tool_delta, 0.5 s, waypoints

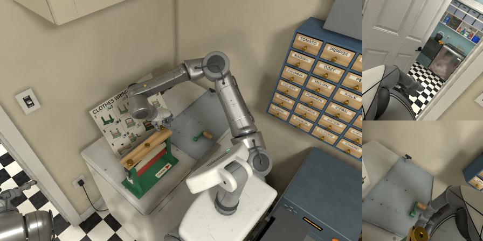R -82 878 779, 0 100 -1, 76 0 64, 19, tips 16 34 134, 25 69 135, 7 68 134, -11 44 63. L -547 749 414, 1 44 90, 100 -7 3, 104, tips 9 10 133, 25 -112 135, 6 -113 135, -11 -113 131. Base. Camera 1124, 1 73 68, 100 -1 0

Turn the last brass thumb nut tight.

R502501500500500624485t500516494i500492497m500492497r500502497 L500500500500500500500m500500500 B500500500
